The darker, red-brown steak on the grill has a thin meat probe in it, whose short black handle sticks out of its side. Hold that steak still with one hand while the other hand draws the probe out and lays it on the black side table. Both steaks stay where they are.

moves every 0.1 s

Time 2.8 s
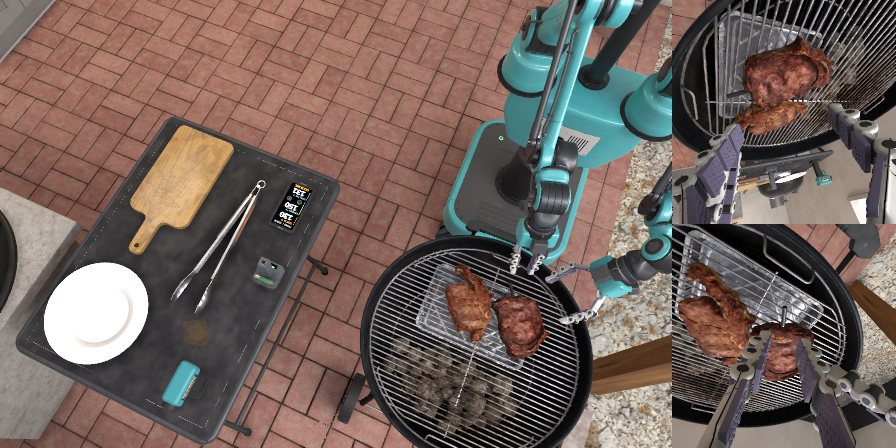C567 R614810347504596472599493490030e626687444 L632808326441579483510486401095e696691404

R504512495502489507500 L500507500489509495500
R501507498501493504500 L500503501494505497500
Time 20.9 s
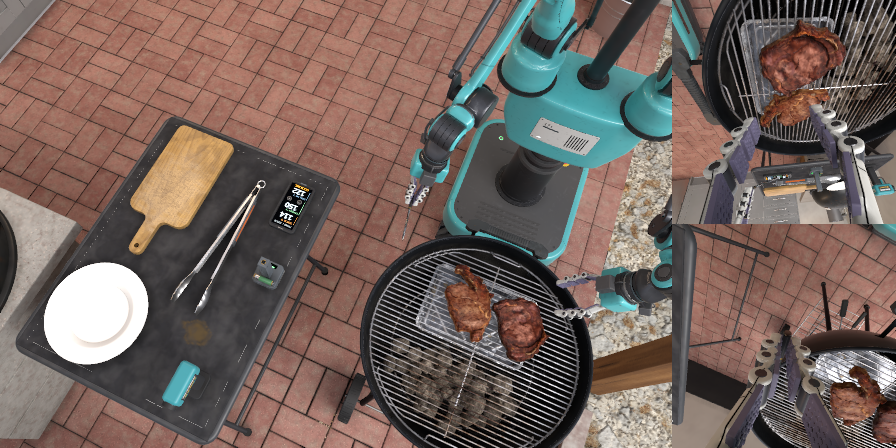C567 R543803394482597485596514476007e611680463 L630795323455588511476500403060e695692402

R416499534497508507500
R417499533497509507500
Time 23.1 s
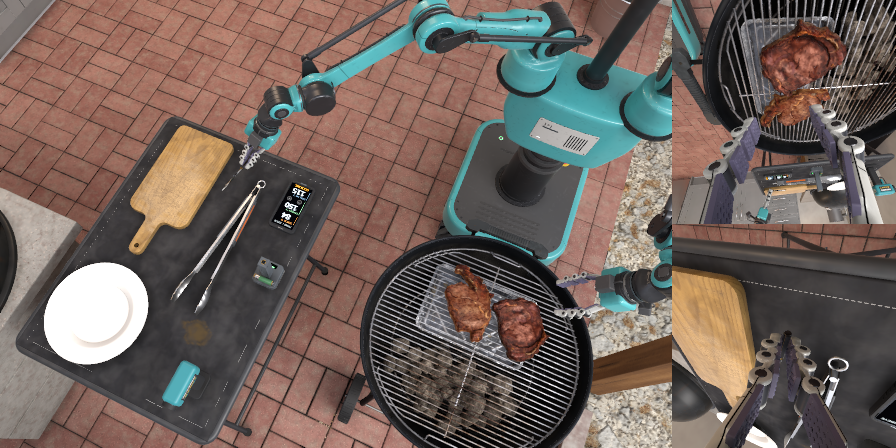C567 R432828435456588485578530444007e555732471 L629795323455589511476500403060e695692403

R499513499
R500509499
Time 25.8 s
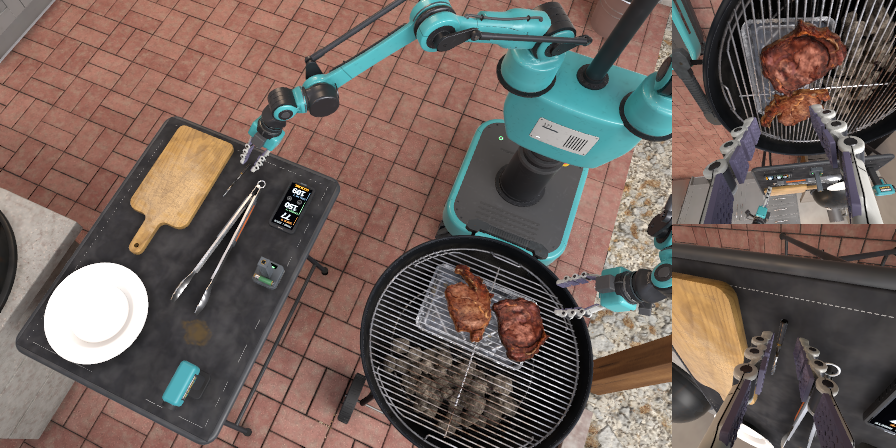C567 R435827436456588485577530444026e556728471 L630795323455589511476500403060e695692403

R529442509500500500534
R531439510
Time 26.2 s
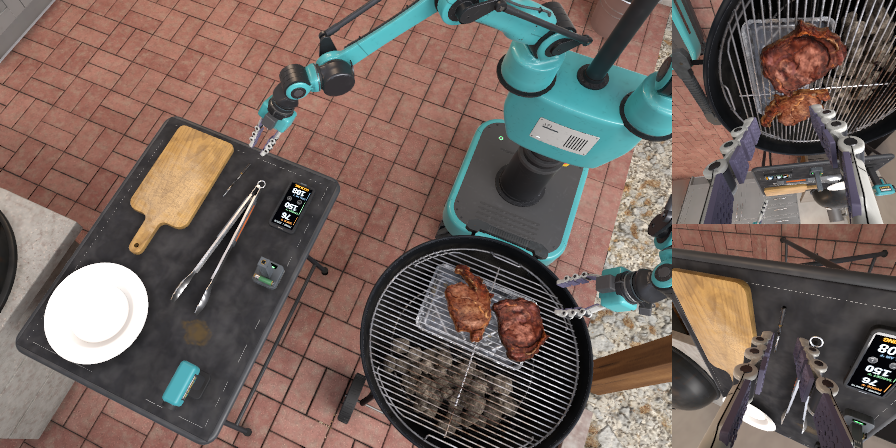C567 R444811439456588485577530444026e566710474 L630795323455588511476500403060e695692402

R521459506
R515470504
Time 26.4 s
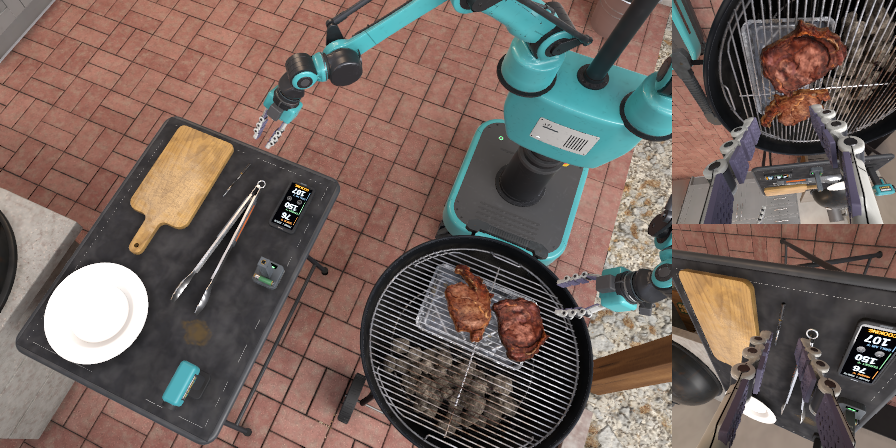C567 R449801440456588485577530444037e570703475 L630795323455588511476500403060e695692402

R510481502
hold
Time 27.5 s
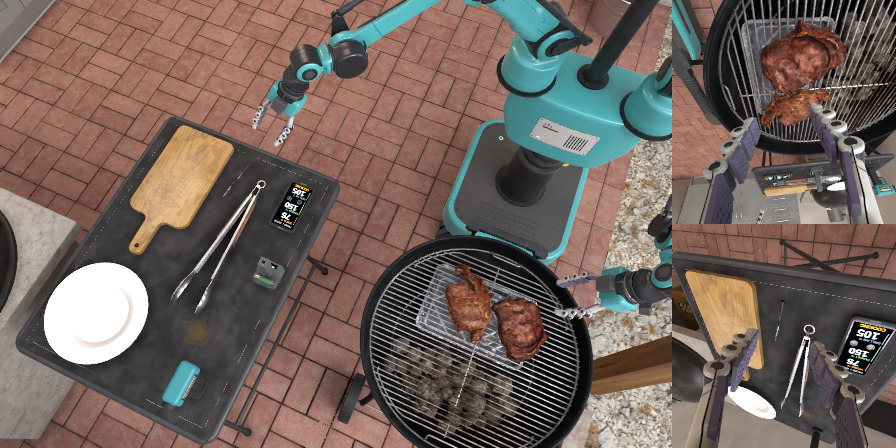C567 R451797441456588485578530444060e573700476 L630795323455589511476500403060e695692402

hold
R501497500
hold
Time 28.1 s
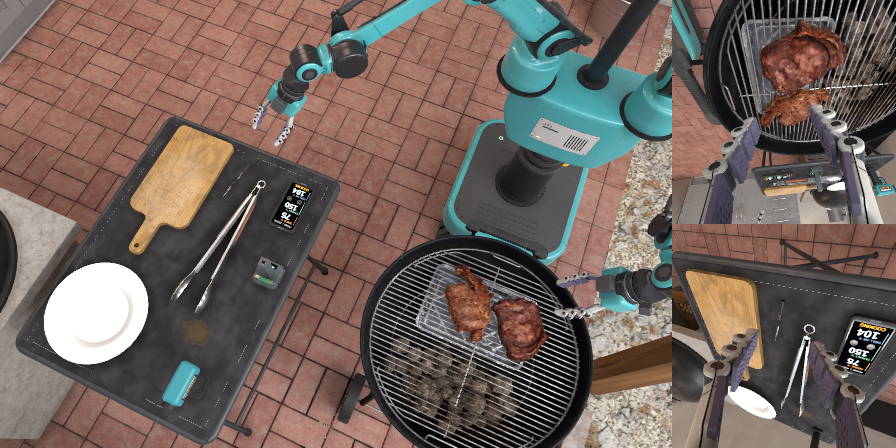C567 R451797440456588485578530444060e573700476 L630795323455589511476500403060e695692402

hold
hold
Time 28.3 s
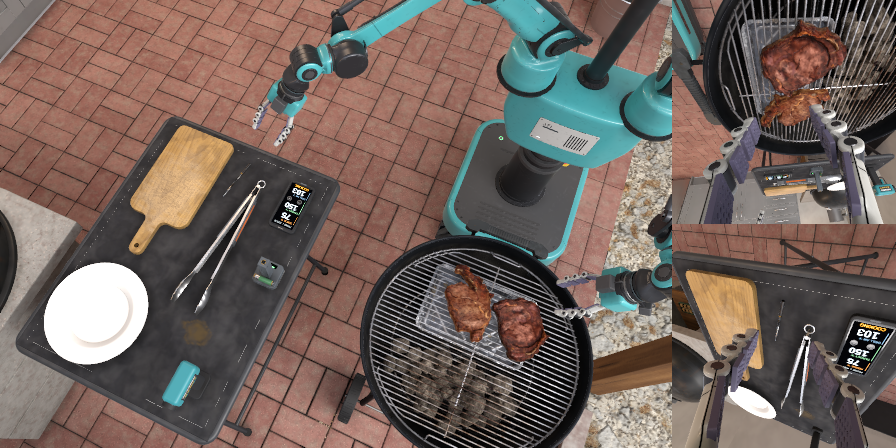C567 R451796440456588485578530444060e573700476 L630795323455589511476500403060e695692402

hold
hold
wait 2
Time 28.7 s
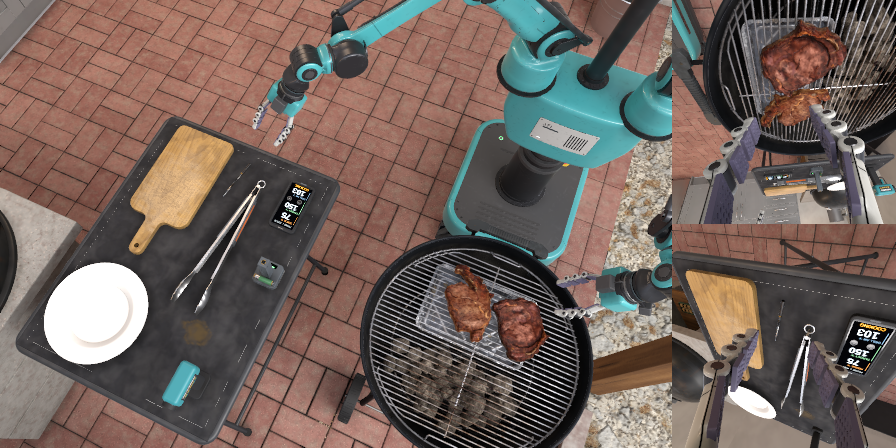C567 R451797440456588485578530444060e573700476 L630795323455589511476500403060e695692402

done
